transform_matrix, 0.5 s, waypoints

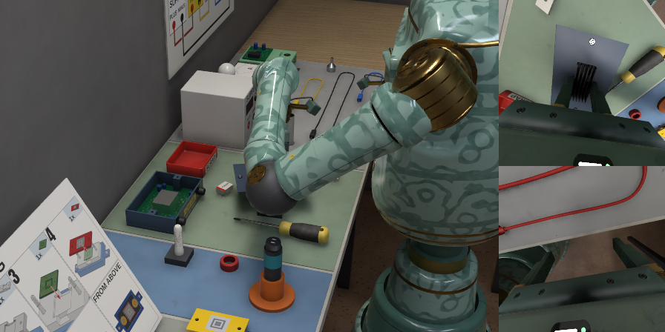R 148 -368 -8, 0 0 -100, 0 -100 0, 110. L 362 5 83, 0 0 -100, -37 93 0, 31. Base. Camera 56 1288 900, 23 -82 -52, -96 -27 1
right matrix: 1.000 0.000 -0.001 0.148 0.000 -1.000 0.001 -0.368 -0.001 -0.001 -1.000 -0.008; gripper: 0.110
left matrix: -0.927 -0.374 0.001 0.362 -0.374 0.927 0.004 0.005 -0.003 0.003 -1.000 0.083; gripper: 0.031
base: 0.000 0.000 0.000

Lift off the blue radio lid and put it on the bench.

right matrix: 1.000 0.000 0.000 0.148 0.000 -1.000 0.000 -0.368 0.000 0.000 -1.000 -0.008
left matrix: -0.781 0.624 0.007 0.307 0.625 0.781 0.001 -0.006 -0.005 0.005 -1.000 0.064; gripper: 0.000
